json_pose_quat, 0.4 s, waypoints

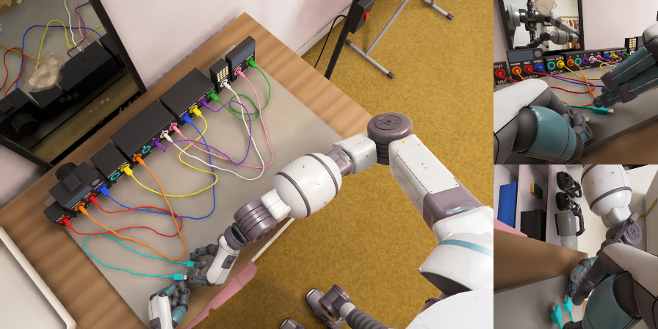R 509 160 53, 59 49 -64, -62 78 3, 14, tips 21 34 154, 23 83 155, 9 54 93. L 488 238 -7, 14 -55 -82, -94 19 -29, 0, tips 47 -81 126, 29 -55 81, 8 -49 80. Base. Camera 374 84 1095, 22 -22 -95, -70 -71 0
{"right": {"position": [0.509, 0.160, 0.053], "rotation": [0.396, -0.291, 0.858, 0.151], "gripper": 0.014, "thumb": [0.021, 0.034, 0.154], "index": [0.023, 0.083, 0.155], "middle": [0.009, 0.054, 0.093]}, "left": {"position": [0.488, 0.238, -0.007], "rotation": [0.113, 0.576, -0.762, 0.275], "gripper": 0.000, "thumb": [0.047, -0.081, 0.126], "index": [0.029, -0.055, 0.081], "middle": [0.008, -0.049, 0.080]}, "base": [0.000, 0.000, 0.000]}

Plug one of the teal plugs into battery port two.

{"right": {"position": [0.513, 0.162, 0.028], "rotation": [0.393, -0.306, 0.853, 0.158], "thumb": [0.022, 0.034, 0.154], "index": [0.023, 0.082, 0.155], "middle": [0.009, 0.054, 0.092]}, "left": {"position": [0.486, 0.239, -0.018], "rotation": [0.118, 0.576, -0.759, 0.279], "thumb": [0.040, -0.079, 0.128], "middle": [0.008, -0.049, 0.081]}}
